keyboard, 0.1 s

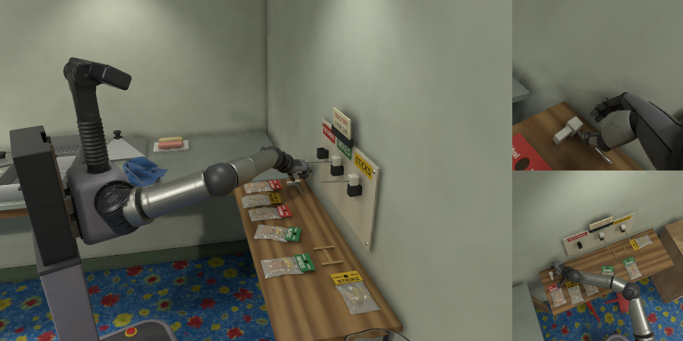R 139 639 1341, 8 90 43, 92 -23 30, 27, tips 13 20 104, 20 59 106, 5 59 106, -9 34 55. Base. Camera 688, -1 41 91, 100 2 0

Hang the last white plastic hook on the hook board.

> d1 f5 w3
